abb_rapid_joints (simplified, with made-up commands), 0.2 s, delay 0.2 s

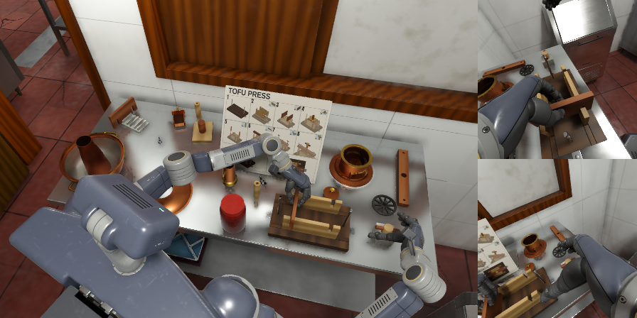R joints 75 64 -40 78 82 -77 28, 538 -456 266, 35 68 -64, 89 -45 0, 96, tips 15 -12 123, 21 106 124, 4 106 125, -13 107 122, -28 104 102. L joints -11 80 -66 31 102 -70 -28, 554 -172 129, -36 -16 -92, -37 93 -1, 8, tips 14 -35 124, 23 -58 126, 6 -59 125, -10 -43 56, -22 -42 51. Torso joints 624. Base. Camera -71 -349 1179, 51 34 -79, 53 -85 -2
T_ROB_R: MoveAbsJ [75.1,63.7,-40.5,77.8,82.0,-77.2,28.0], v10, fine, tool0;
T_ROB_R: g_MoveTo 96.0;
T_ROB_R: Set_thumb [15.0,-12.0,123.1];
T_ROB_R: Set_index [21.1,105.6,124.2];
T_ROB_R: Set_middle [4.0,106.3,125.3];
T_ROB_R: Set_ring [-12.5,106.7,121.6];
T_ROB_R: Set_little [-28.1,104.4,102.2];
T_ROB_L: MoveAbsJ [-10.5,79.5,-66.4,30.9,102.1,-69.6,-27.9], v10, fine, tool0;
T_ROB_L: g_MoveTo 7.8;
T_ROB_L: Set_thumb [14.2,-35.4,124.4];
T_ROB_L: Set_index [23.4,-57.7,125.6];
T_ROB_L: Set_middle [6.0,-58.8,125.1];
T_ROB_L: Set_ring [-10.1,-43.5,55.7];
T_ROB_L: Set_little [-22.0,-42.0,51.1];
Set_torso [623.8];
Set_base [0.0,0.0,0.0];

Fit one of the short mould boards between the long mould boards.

T_ROB_L: MoveAbsJ [-10.7,79.0,-66.3,30.6,101.9,-69.3,-28.4], v10, fine, tool0;
T_ROB_L: g_MoveTo 0.0;
T_ROB_L: Set_thumb [16.1,-47.4,120.5];
T_ROB_L: Set_index [22.0,-50.8,123.3];
T_ROB_L: Set_middle [6.1,-53.0,122.5];
T_ROB_L: Set_ring [-10.2,-43.7,55.5];
T_ROB_L: Set_little [-21.3,-41.2,51.0];
Set_base [-0.1,0.2,0.0];
